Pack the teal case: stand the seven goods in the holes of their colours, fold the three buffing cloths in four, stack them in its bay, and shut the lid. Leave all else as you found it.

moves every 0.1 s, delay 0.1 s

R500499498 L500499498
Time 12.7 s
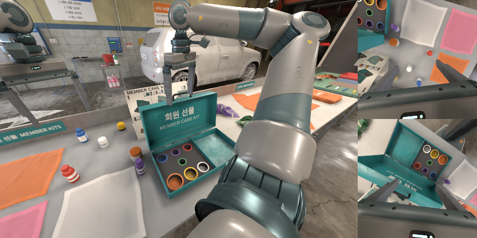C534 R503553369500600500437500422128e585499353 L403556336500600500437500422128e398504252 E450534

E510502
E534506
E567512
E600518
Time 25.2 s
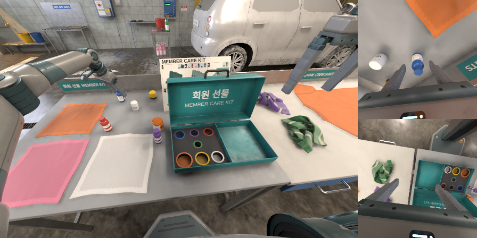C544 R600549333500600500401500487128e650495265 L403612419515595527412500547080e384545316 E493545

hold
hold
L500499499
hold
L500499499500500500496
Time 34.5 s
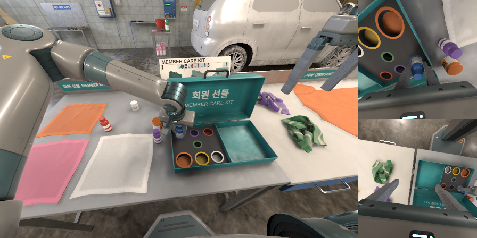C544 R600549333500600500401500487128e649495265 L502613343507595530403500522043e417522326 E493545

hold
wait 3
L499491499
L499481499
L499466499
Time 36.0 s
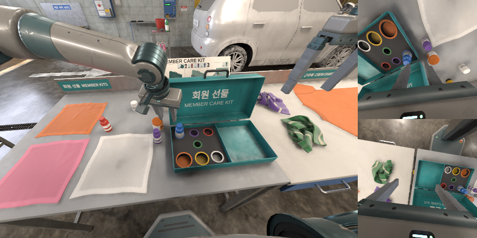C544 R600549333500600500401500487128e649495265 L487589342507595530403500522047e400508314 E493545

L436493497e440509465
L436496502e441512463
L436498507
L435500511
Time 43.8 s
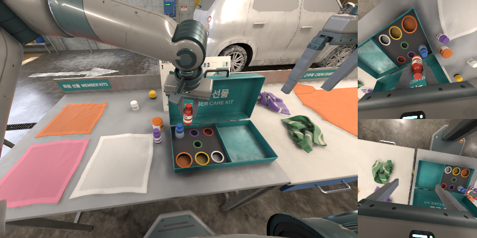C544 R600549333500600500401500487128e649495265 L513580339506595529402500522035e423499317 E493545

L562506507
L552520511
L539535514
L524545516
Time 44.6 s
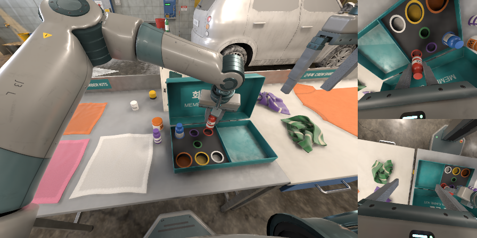C544 R599549333500600500401500487128e649495265 L539599347507595530403500522035e451511325 E493545

hold
hold
L499499499
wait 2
L499505499
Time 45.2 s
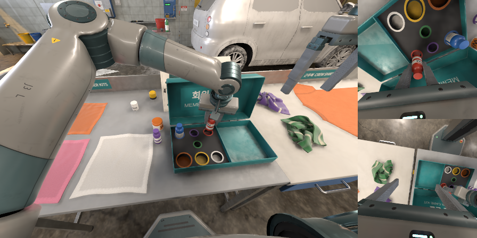C544 R599549333500600500401500487128e649495265 L539602348507595530403500522035e452513326 E493545

L499512499
L499516499
L498517499
L499514499
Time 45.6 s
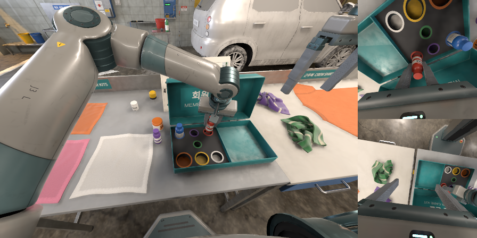C544 R599549333500600500401500487128e649495265 L539606348507595530403500522035e453515326 E493545

L499512499
L499510499
L499511499
L499511499
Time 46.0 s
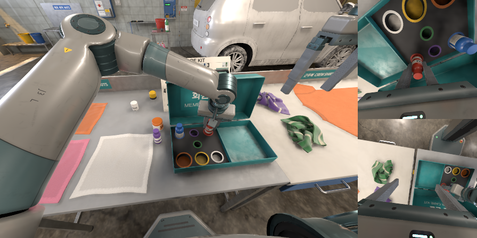C544 R599549333500600500401500487128e649495265 L539611348507595530403500522035e453519328 E493545

L499509499
L499505499
L499502499
hold
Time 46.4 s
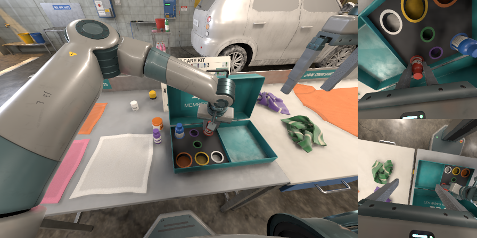C544 R599549333500600500401500487128e649495265 L539613348507595530403500522035e454520328 E493545

hold
hold
L499499499500500500511
hold
hold
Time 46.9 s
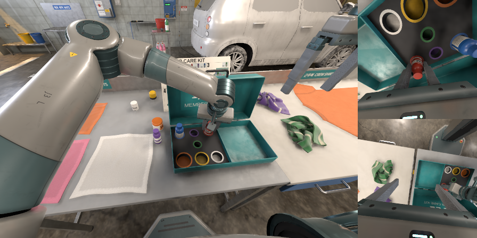C544 R599549333500600500401500487128e649495265 L539613348507595530403500522046e454520328 E493545

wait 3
L499490499
L499480499e499488496
L499464499e497479493
L498453499e495474491
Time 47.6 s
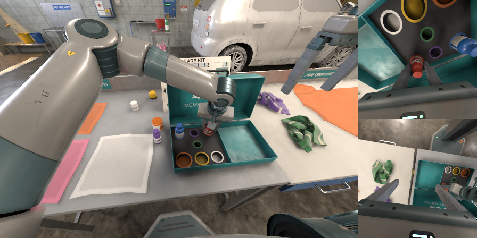C544 R599549333500600500401500487128e649495265 L538611348507595530403500522046e453519328 E493545

L492445497e488471490
L483445496e479470489
L466458493
L450475491
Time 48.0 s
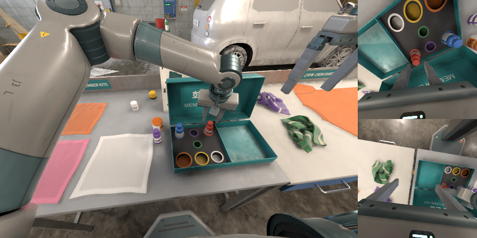C544 R599549333500600500401500487128e648495265 L537595348507595530403500522046e449509324 E493545

L438489489
L433495488
L433498488e437495490
L433498488
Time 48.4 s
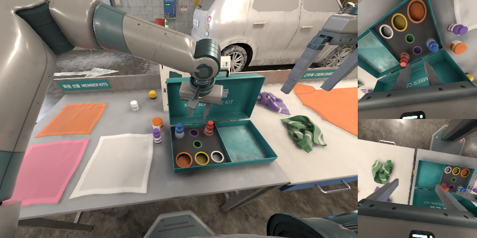C544 R599549333500600500401500487128e649495265 L516588344507595530403501522046e426504321 E493545

L434499487
L433499487
L433499487
L435502488e438506475
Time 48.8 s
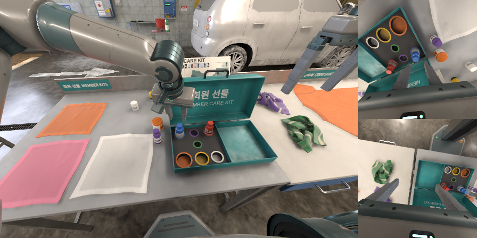C544 R600549333500600500401500487128e649495265 L497588341508595530403501523046e410504316 E493545

L446513490e450511481
L460524492
L477528495
L489526498
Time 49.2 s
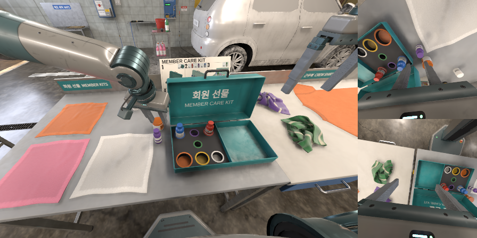C544 R600549333500600500401500487128e649495265 L479592337508595530403501523046e392507310 E493545

L496516499
hold
L499502498
hold
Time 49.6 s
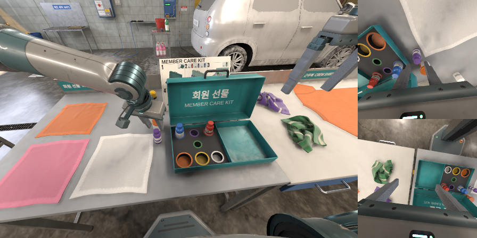C544 R600549333500600500401500487128e649495265 L476599337507595530403500522046e390512310 E493545

hold
hold
L499508499500500500504
L499518499
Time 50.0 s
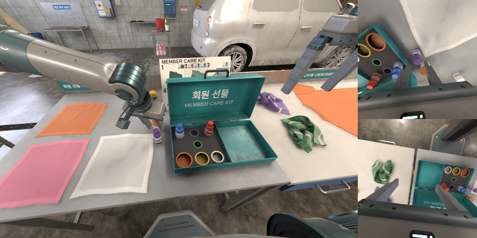C544 R600549333500600500401500487128e649495265 L476599337507595530403500522048e390512311 E493545

L499531499
L500538499
L500537499e505524512
L500529499
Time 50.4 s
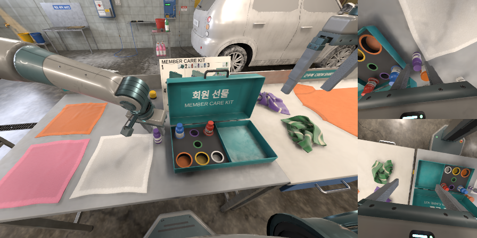C544 R600549333500600500401500487128e649495265 L476609337507595529403500522050e391517314 E493545

L499517499
hold
hold
hold
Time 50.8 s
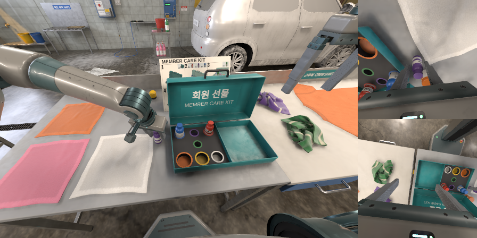C544 R600549333500600500401500487128e649495265 L476615337507595530403500522050e392522316 E493545

hold
L499499499501500500496
hold
L499499499500500500496
hold
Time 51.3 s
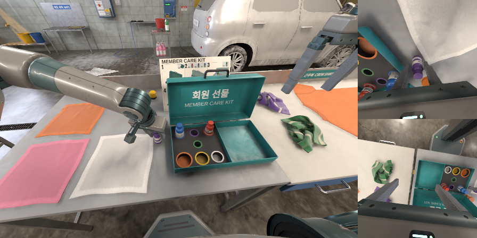C544 R600549333500600500401500487128e649495265 L476615337507595530403500522042e392522316 E493545

L500499499500500500496
hold
L500500499500500500496
hold
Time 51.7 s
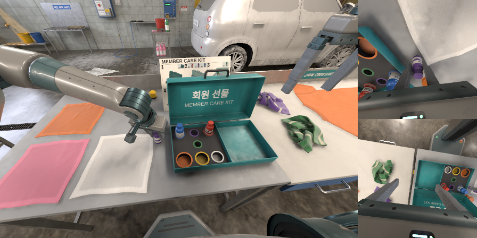C544 R600549333500600500401500487128e649495265 L477615337507595530403500522034e392522316 E493545

L499500499500500500496
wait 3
L499499499500500500496
hold
hold
L499491499
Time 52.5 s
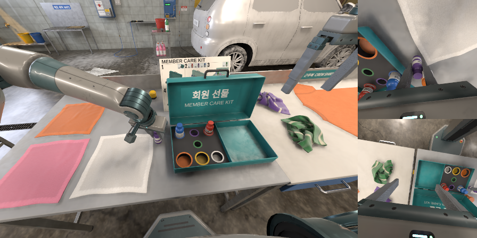C544 R600549333500600500401500487128e649495265 L476615337507595530403500522032e392522316 E493545

L499480499
L499465499
L499453499
L500443499e495464482
